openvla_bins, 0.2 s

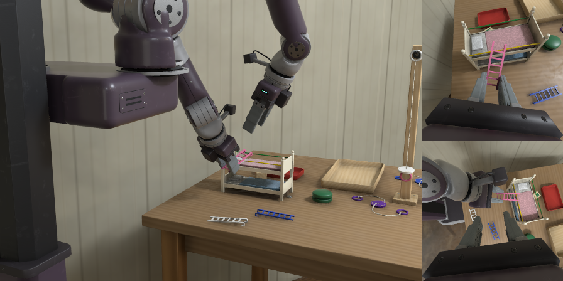R 106 -43 1283, -36 77 52, 48 -32 82, 48. L 48 66 1395, 32 60 73, 72 35 -60, 28. Base. Camera 480, 0 -97 -22

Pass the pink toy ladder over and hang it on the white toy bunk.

128 128 128 128 128 128 131 131 134 131 135 115 103 67 128 128 128
